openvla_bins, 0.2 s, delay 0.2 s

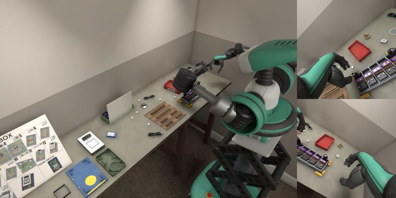R 501 -221 1552, -12 84 53, -75 -43 51, 43, tips 15 18 124, 24 76 125, 6 76 125, -10 40 66, -21 39 60. L 264 -94 1446, 0 78 63, 71 44 -55, 27, tips 15 -26 125, 23 -67 126, 6 -68 126, -10 -40 66, -21 -39 59. Base. Camera 964, 0 -78 -62

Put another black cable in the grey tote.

128 128 128 128 128 128 114 128 128 128 128 128 128 128 128 128 128 128 128 128 128 128 119 129 114 128 131 130 91 128 132 128 128 123 128 128 123 128 128 128 128 128 128 128 128 128 128
